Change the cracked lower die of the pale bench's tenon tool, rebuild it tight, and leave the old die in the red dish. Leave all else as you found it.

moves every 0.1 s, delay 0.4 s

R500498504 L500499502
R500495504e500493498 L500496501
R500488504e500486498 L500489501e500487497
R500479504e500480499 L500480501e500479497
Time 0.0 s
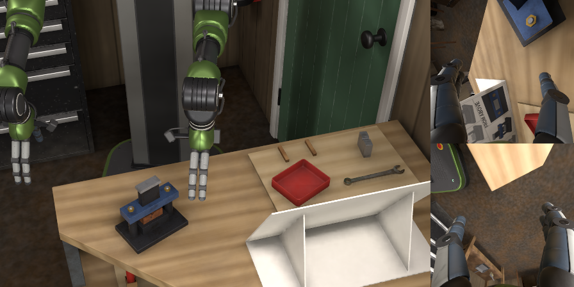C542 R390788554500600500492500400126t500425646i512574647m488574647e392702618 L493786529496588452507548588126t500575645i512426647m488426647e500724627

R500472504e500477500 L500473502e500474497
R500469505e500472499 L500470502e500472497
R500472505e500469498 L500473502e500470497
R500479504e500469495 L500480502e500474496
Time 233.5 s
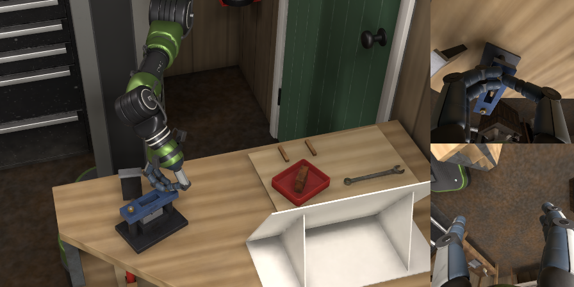C542 R361776515500600500492500400126t500425646i512574647m488574647e363688577 L473797535500600499584499446000t500508628i512491631m488492631e473734630

L484478512501516501500t500514501i500487500m500486500
L475482519502525501500
L468490523502531501500t500508500
L465499525502535502500
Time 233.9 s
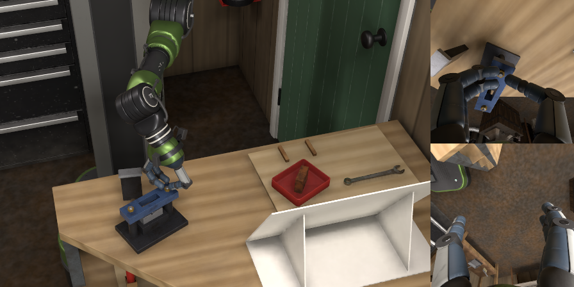C542 R361776514500600500492500400126t500425646i512574647m488574647e363688577 L473793535500600500583500444012t500515629i512486631m488486631e474734631

L464505526503536502500
L465508525503535502500
L467509523502533502500
L474511520502527502500
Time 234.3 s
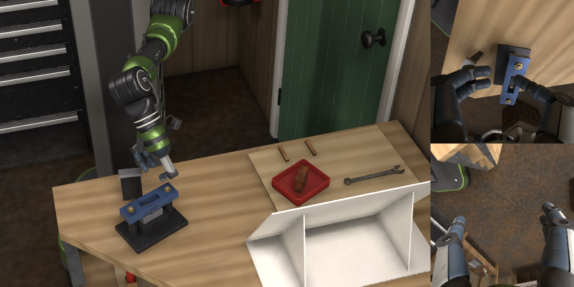C542 R361776514500600500492500400126t500425646i512574647m488574647e363688577 L463789542499600502560502420035t500527630i512475631m488475631e474735639

L481511515501519502500
L489509509501512501500
hold
hold
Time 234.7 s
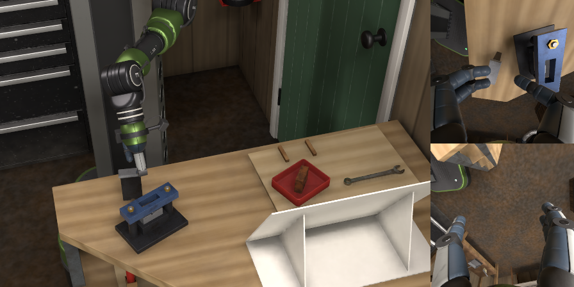C542 R361776514500600500492500400126t500425646i512574647m488574647e363688577 L452792550499600506525506403036t500527630i512474631m488474631e475736646

hold
L500500501
hold
hold
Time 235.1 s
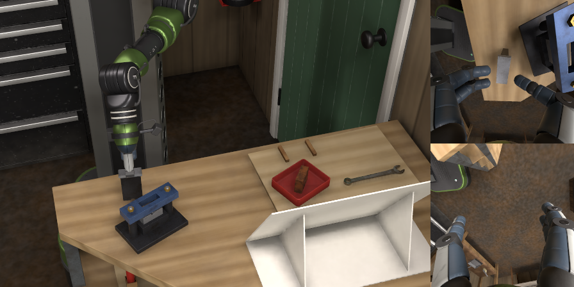C542 R361776514500600500492500400126t500425646i512574647m488574647e363688577 L449794552499600507514507401036t500527630i512474631m488474631e476736647

L500501501
L499507502
L499515502
L499522502
L499525501t500496500i500505500m500505500
L500524501t500495500
L500520501t500495500i500506500m500505500
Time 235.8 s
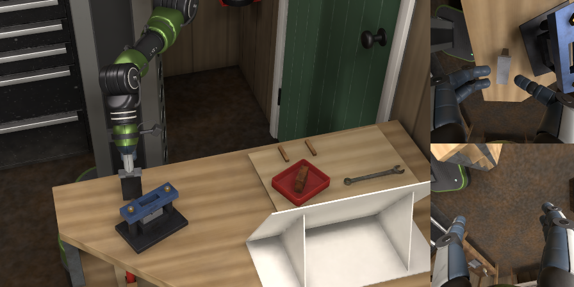C542 R361776514500600500492500400126t500425646i512574647m488574647e363688577 L449796552499600507514507401036t500527630i512474631m488474631e476736647

L500513501t500495500i500506500m500506500
L500506501499499501500t500495500i500506500m500505500
Lt500495500i500506500m500506500
Lt500495500i500506500m500506500
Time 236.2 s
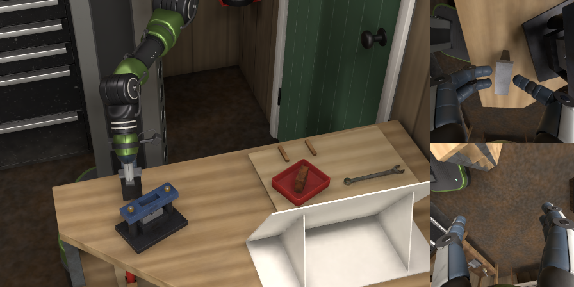C542 R361776514500600500492500400126t500425646i512574647m488574647e363688577 L449804552499600507514507401028t500523630i512478631m488478631e475736646

L500499501500501500500t500495500i500506499m500506499
Lt500500499i500501500m500506500
Lt500496497i500503498m500503498
Lt500489493i500509495m500507495
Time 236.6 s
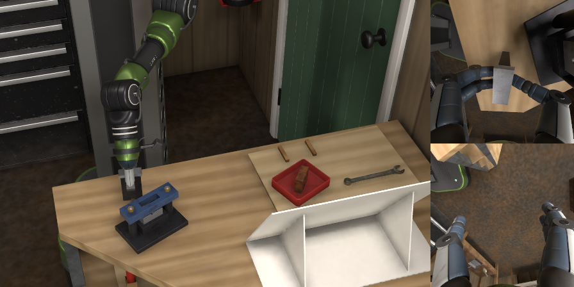C542 R361776514500600500492500400126t500425646i512574647m488574647e363688577 L449807552499600507515507401015t500518630i512485631m488484631e476736647

Lt500482488i500513492m500512492
Lt500482488i500514492m500513492
L500494500
L500485500
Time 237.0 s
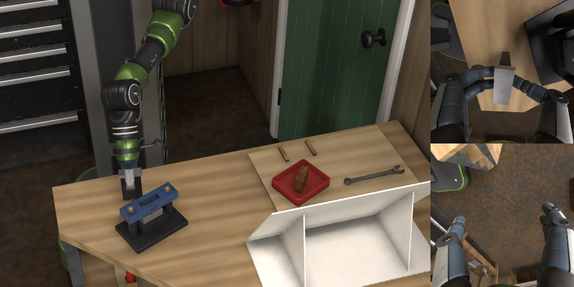C542 R361776514500600500492500400126t500425646i512574647m488574647e363688577 L449807552499600507514507401012t500517629i512487631m488488631e476736646

L501471499499499500500
L502456498500497500500
L505444493500494500500
L509439486500490500500
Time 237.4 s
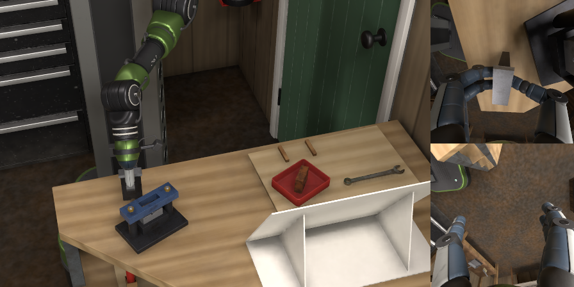C542 R361776514500600500492500400126t500425646i512574647m488574647e363688577 L449807552499600507514507401009t500514628i512488631m488488630e476736647

L515444475500484500500
L521457463500477500500
L525472455500472500500
L526485453500470500500
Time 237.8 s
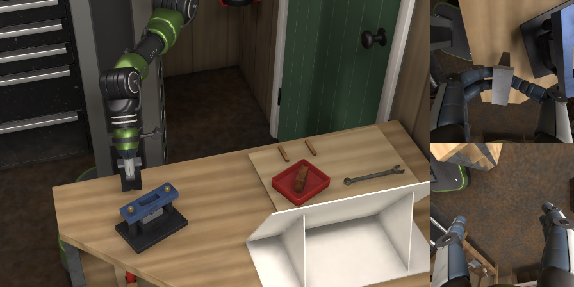C542 R361776514500600500492500400126t500425646i512574647m488574647e363688577 L450792550498600507519507402009t500514628i512488631m488488630e475736646

L523495459500474500500
L517501471500481499500
L510503484500489499500i500515491m500514492
hold
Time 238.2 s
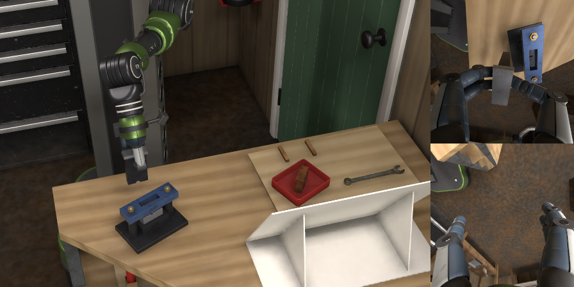C542 R361776514500600500492500400126t500425646i512574647m488574647e363688577 L457780538496600506544507410009t500514628i512488631m488488630e472734632

L501499499
hold
hold
hold
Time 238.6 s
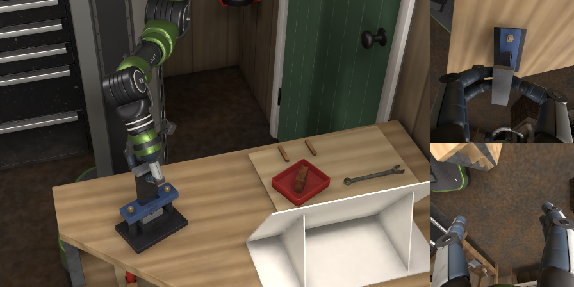C542 R361776514500600500492500400126t500425646i512574647m488574647e363688578 L462781528495600506562507422009t500514628i512488631m488488630e471732623

hold
L500499500501500500500
L500501500502500501500
L500503499
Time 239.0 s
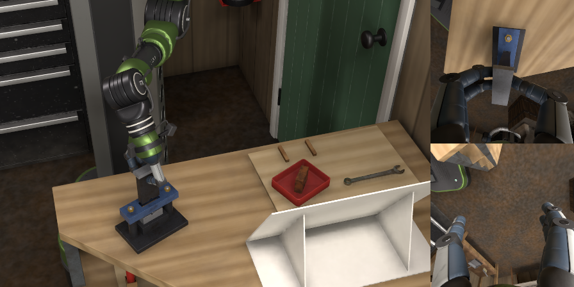C542 R361776514500600500492500400126t500425646i512574647m488574647e363688578 L462781527495600505562507422009t500514628i512488631m488488630e471732623

L500504500
L500504500501500500500
L500504501
L500503501
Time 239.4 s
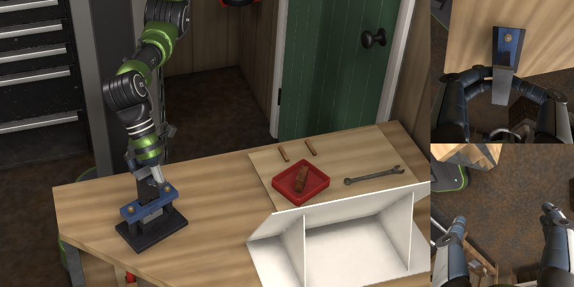C542 R361776514500600500492500400126t500425646i512574647m488574647e363688578 L462782527495600507562509422009t500514628i512488631m488488630e471731622

L500503501
L500503501t500484490
L500504501
L500504502
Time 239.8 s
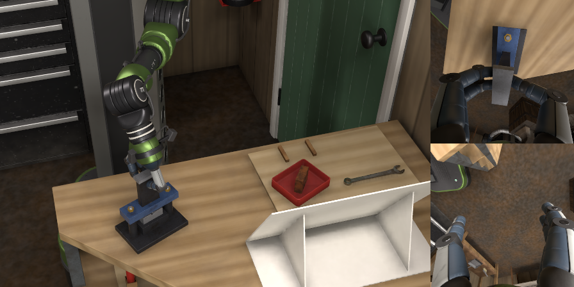C542 R361776514500600500492500400126t500425646i512574647m488574647e363688578 L462784527495600508562510422009t500514628i512488631m488488630e471731621

L500504502
L500504502
L500504501
L500504501
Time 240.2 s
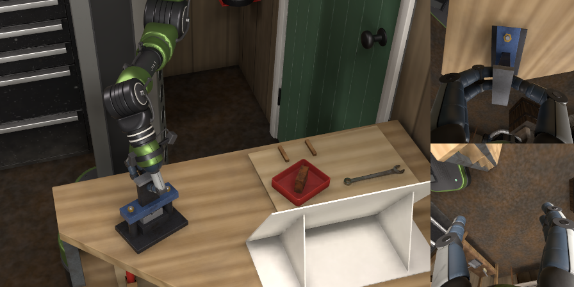C542 R361776514500600500492500400126t500425646i512574647m488574647e363688578 L462786527495600508562510422009t500514628i512488631m488488630e471731621

L500503501
L500503501
L500503501
L500504501
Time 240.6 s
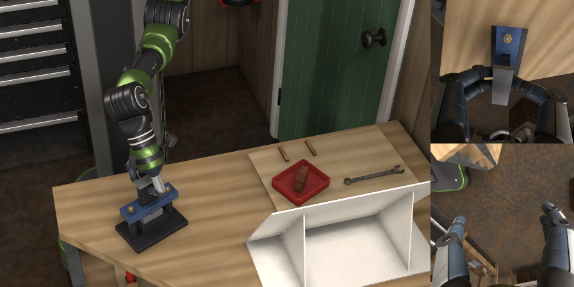C542 R361776514500600500492500400126t500425646i512574647m488574647e363688578 L462789527495600508562510422009t500514628i512488631m488488630e471731621

L500504501
L500504501
L500503501
hold
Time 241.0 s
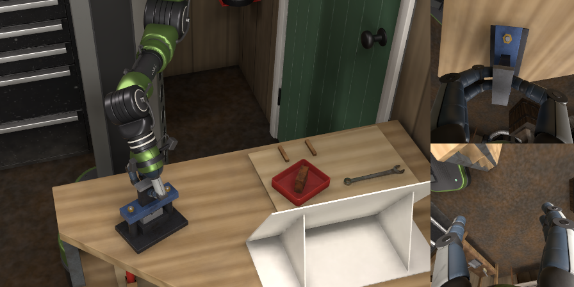C542 R361776514500600500492500400126t500425646i512574647m488574647e363688578 L462791527495600508562510422009t500514628i512488631m488488630e471731621

hold
hold
hold
L500498501
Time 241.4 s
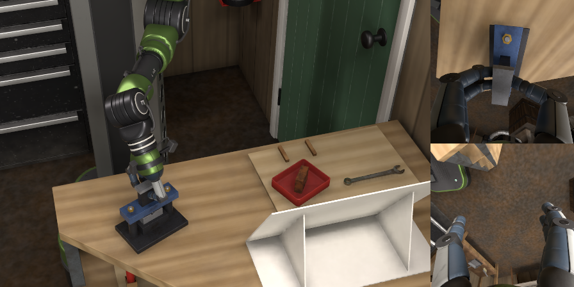C542 R361776514500600500492500400126t500425646i512574647m488574647e363688578 L462792527495600508562510422009t500514628i512488631m488488630e471731621

hold
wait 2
L500501501t500490495i500510495m500509495
L499502501t500498499i500502499m500502499
Lt500501500i500499500m500499500
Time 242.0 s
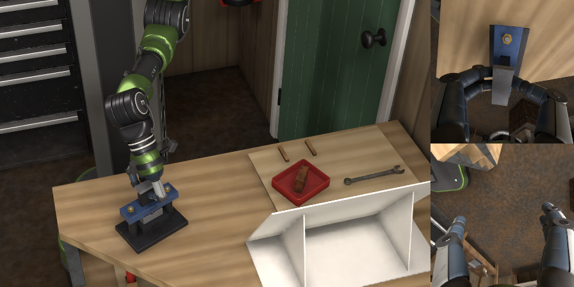C542 R361776514500600500492500400126t500425646i512574647m488574647e363688577 L462792527495600508562510422009t500514628i512488631m488488630e471731621

L499501501t500502500i500498500m500498500
L500493501t500503500i500497500m500497500
L500483501t500500499i500500499m500500499
L500468502t500507500i500492500m500492500
L500457504t500516502i500484500m500484500
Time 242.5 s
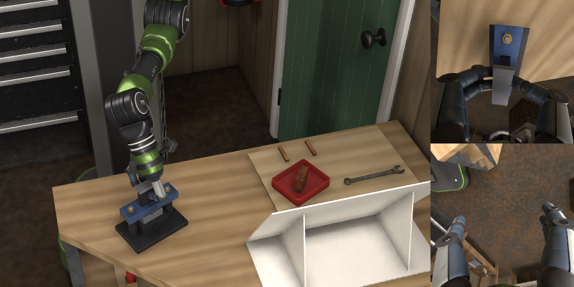C542 R361776515500600500492500400126t500425646i512574647m488574647e363688577 L462792527495600508562510422013t500516628i512486631m488486631e471731621

L498447510t500525513i500474510m500474510
L495447520t500518515i500478515m500478515
L492458533t500509510i500487511m500487511
L490471542t500503504m500497505
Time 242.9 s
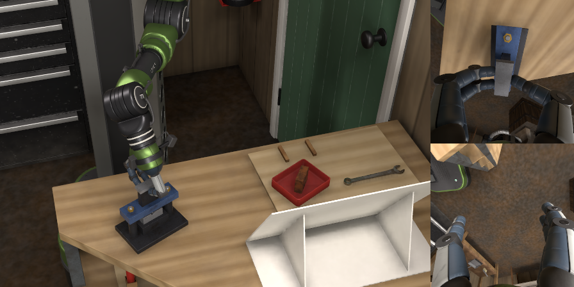C542 R361776514500600500492500400126t500425646i512574647m488574647e363688577 L462784527495600508562509422030t500525629i512478631m488478631e471731621

L490484541
L492492532
L496496519
hold
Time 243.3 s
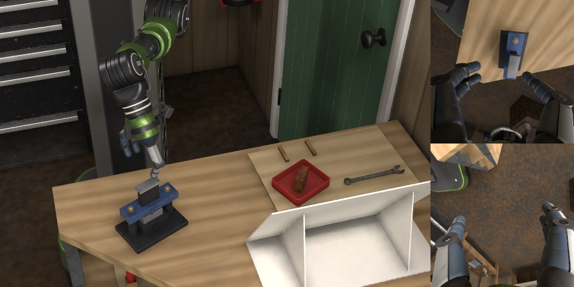C542 R361776514500600500492500400126t500425646i512574647m488574647e363688578 L460769536495600507562509422069t500543643i512456645m488456645e471733627

hold
L500500501
hold
hold
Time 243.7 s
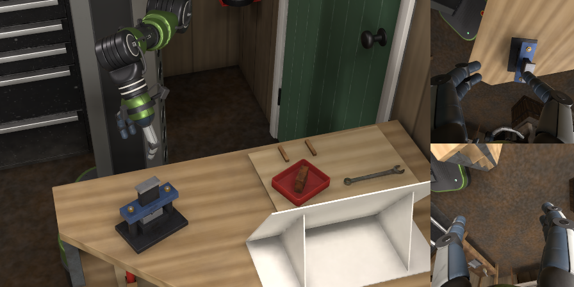C542 R361776515500600500492500400126t500425646i512574647m488574647e363688577 L458767544495600508562509422070t500544644i512456645m488457645e472734633

hold
hold
hold
hold
hold
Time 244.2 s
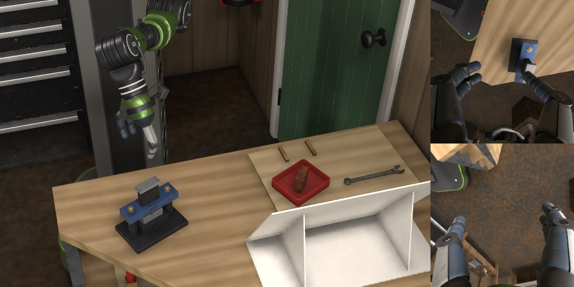C542 R361776514500600500492500400126t500425646i512574647m488574647e363688577 L458767544495600508562510422070t500544644i512456645m488457645e472734633

hold
hold
hold
hold
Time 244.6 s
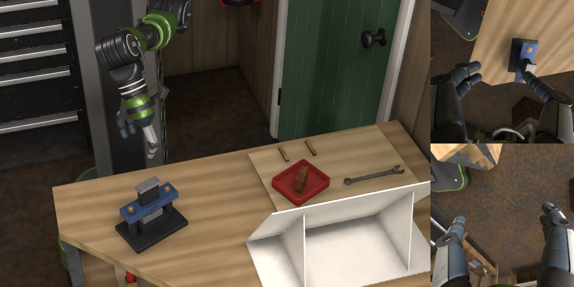C542 R361776514500600500492500400126t500425646i512574647m488574647e363688577 L458767544495600508562510422070t500544644i512456645m488457645e472734633

hold
hold
hold
hold
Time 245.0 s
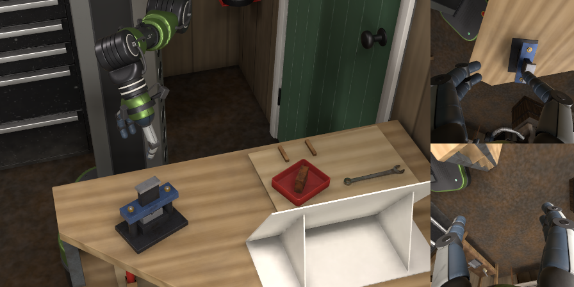C542 R361776514500600500492500400126t500425646i512574647m488574647e363688577 L458767544495600508562510422070t500544644i512456645m488457645e472734633

done
